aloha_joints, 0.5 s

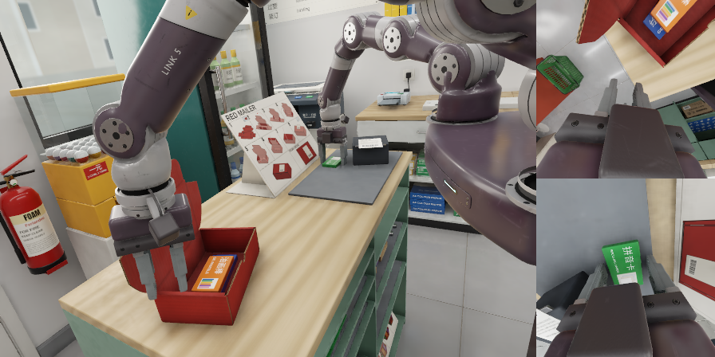R joints 55 66 1 76 0 36 -122, 344 -595 21, 0 0 -100, 92 -40 0, 72. L joints 5 47 4 84 0 42 -65, 557 228 147, 8 0 -100, -86 -50 -7, 30. Torso joints 786. Base. Camera 304 557 432, 23 -90 -37, -97 -19 -14
[0.083, 0.814, 0.064, 1.459, 0.005, 0.725, -1.132, 0.32, 0.963, 1.156, 0.017, 1.333, 0.003, 0.635, -2.128, 0.77, 0.786, 0.000, 0.000, 0.000]

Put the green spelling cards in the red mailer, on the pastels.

[0.083, 0.814, 0.064, 1.458, 0.005, 0.725, -1.131, 0.32, 0.962, 1.157, 0.017, 1.331, 0.002, 0.637, -2.127, 0.34, 0.786, 0.000, 0.000, 0.000]
